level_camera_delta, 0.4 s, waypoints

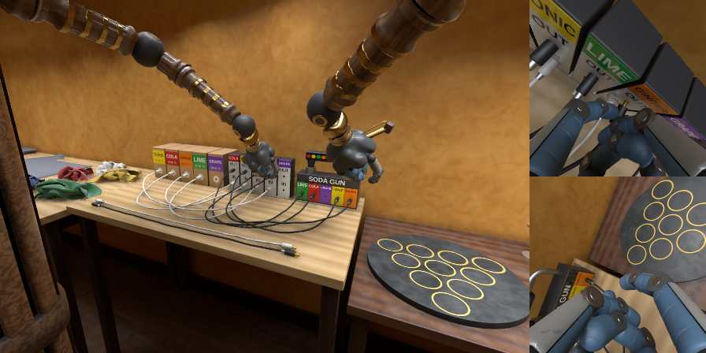R 299 225 752, 57 71 42, -57 71 -42, 0, tips 0 25 142, 17 0 179, 0 -24 98, -18 0 179. L 14 319 1094, 30 78 55, 37 -63 69, 0, tips 0 -21 147, 10 -3 175, 0 24 106, -19 -2 179. Base. Camera 429, 0 29 96, 100 -1 0

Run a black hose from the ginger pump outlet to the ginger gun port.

R500500500t500508488i500500499m500500511r500500499 L502497510500500500500t500493492i483501489m500501508r519503489 B500500500
